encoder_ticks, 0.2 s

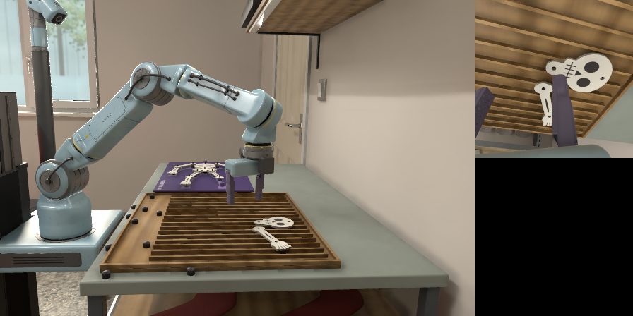R joints 15 43 -24 68 -9 87 0, 606 -278 940, 0 0 -100, 89 45 0, 65. Torso joints 405. Base. Camera 495 -1087 1173, 8 98 -18, 100 -7 2
2215,2532,1777,2818,1946,3039,2050,65,405,0,0,2048

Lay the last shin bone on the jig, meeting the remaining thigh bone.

2281,2610,1772,2665,1928,3137,2036,65,405,0,0,2048
